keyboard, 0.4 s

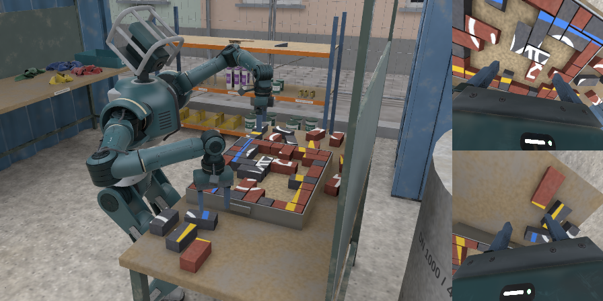R -40 642 1011, 0 100 0, -96 0 -29, 68. L 141 557 1490, 0 100 0, 24 0 97, 110. Base. Camera 811, 0 41 91, 100 0 0

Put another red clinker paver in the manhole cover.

B 16 15 -8.2
